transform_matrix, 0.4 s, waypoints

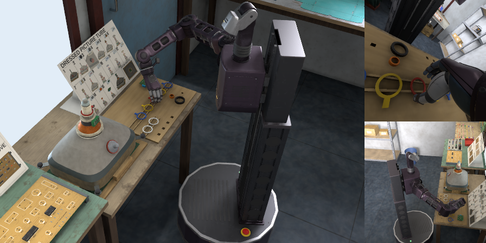R 390 -219 742, 1 4 -100, -58 82 3, 52, tips 12 7 105, 17 71 105, 3 72 105, -10 72 102, -23 74 92. Base. Camera 255 1304 2067, 0 -72 -70, -100 -3 3
matrix: -0.818 -0.575 0.013 0.390 -0.574 0.818 0.040 -0.219 -0.033 0.025 -0.999 0.742; gripper: 0.052; thumb: 0.012 0.007 0.105; index: 0.017 0.071 0.105; middle: 0.003 0.072 0.105; ring: -0.010 0.072 0.102; little: -0.023 0.074 0.092
base: 0.000 0.000 0.000

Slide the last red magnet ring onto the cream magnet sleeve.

matrix: -0.821 -0.571 0.017 0.391 -0.570 0.821 0.035 -0.219 -0.034 0.020 -0.999 0.725; gripper: 0.051; middle: 0.003 0.071 0.105
